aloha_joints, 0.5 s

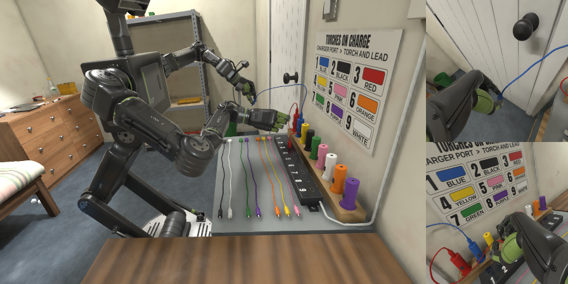R joints 56 19 -80 104 -18 -87 146, 575 3 934, 76 47 -45, 61 -76 22, 11, tips 18 29 106, 18 66 108, 7 44 74, -10 40 66, -21 39 60. L joints 108 65 -118 127 46 -82 136, 474 306 932, 32 -20 -93, -52 -85 0, 4, tips 12 -33 124, 15 -60 126, 7 -45 64, -10 -43 57, -21 -42 52. Torso joints 383. Base. Camera 440 -770 1241, -17 88 -44, 99 13 -11
[1.889, 1.130, -2.065, 2.223, 0.803, -1.426, 2.369, 0.04, 0.012, -0.033, 0.124, 0.015, -0.060, 0.126, 0.007, -0.045, 0.064, -0.010, -0.043, 0.057, -0.021, -0.042, 0.052, 0.974, 0.330, -1.402, 1.817, -0.322, -1.522, 2.555, 0.11, 0.018, 0.029, 0.106, 0.018, 0.066, 0.108, 0.007, 0.044, 0.074, -0.010, 0.040, 0.066, -0.021, 0.039, 0.060, 0.383, 0.000, 0.000, 0.000]

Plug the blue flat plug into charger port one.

[1.889, 1.115, -2.063, 2.225, 0.806, -1.438, 2.378, 0.00, 0.014, -0.044, 0.121, 0.017, -0.049, 0.123, 0.007, -0.045, 0.064, -0.010, -0.043, 0.057, -0.021, -0.042, 0.052, 0.972, 0.341, -1.399, 1.823, -0.322, -1.517, 2.560, 0.12, 0.018, 0.029, 0.107, 0.017, 0.066, 0.107, 0.007, 0.044, 0.074, -0.010, 0.040, 0.065, -0.021, 0.039, 0.060, 0.383, 0.002, -0.043, 0.042]
